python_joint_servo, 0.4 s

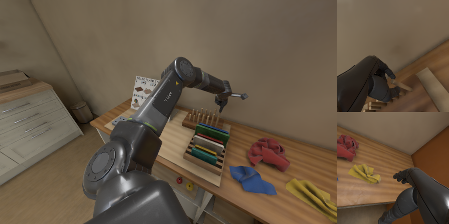R joints 111 49 -92 109 -106 79 -118, 503 -190 312, 0 0 -100, 100 0 0, 96, tips 15 -12 123, 21 106 124, 4 106 125, -13 107 122, -28 104 102. L joints -65 145 30 61 95 -36 61, 662 436 169, 5 2 -100, -87 -50 -5, 9, tips 15 -29 125, 15 -65 126, 7 -42 70, -10 -40 62, -22 -39 57. Torso joints 325. Base. Head 60 36. Camera 47 76 612, 40 70 -59, 86 -51 -2
right.servo_j([1.935, 0.852, -1.613, 1.895, -1.847, 1.383, -2.068])
right.gripper.move(0.096)
right.move_thumb(0.015, -0.012, 0.123)
right.move_index(0.021, 0.106, 0.124)
right.move_middle(0.004, 0.106, 0.125)
right.move_ring(-0.013, 0.107, 0.122)
right.move_little(-0.028, 0.104, 0.102)
left.servo_j([-1.141, 2.529, 0.525, 1.064, 1.651, -0.621, 1.070])
left.gripper.move(0.009)
left.move_thumb(0.015, -0.029, 0.125)
left.move_index(0.015, -0.065, 0.126)
left.move_middle(0.007, -0.042, 0.070)
left.move_ring(-0.010, -0.040, 0.062)
left.move_little(-0.022, -0.039, 0.057)
torso.move(0.325)
base.move(0.000, 0.000, 0.000)
head.move(1.041, 0.625)

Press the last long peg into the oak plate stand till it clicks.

right.servo_j([1.934, 0.851, -1.613, 1.894, -1.847, 1.382, -2.068])
left.servo_j([-1.120, 2.527, 0.578, 1.008, 1.733, -0.705, 0.942])
left.move_index(0.015, -0.064, 0.126)
left.move_middle(0.006, -0.042, 0.073)
left.move_ring(-0.010, -0.040, 0.065)
left.move_little(-0.022, -0.039, 0.059)
